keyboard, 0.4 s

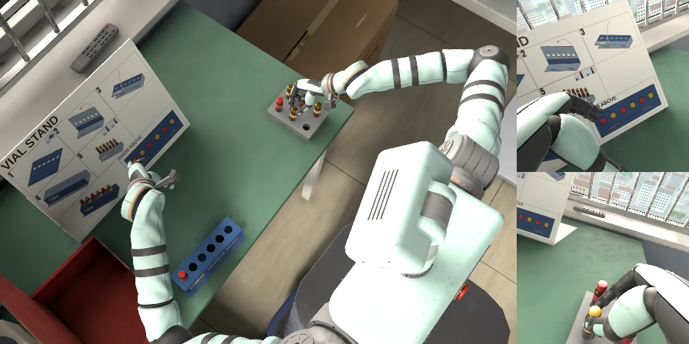R 107 1293 703, -37 87 -34, -68 0 73, 5, tips 13 25 104, 13 48 106, 6 37 57. L -226 1216 486, 34 88 33, 77 -5 -64, 81, tips 13 11 103, 18 -89 104, 3 -89 105. Base. Camera 1367, 1 93 37, 100 -1 0

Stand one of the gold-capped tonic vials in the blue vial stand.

R> s2 x5 middle 0 0 -2
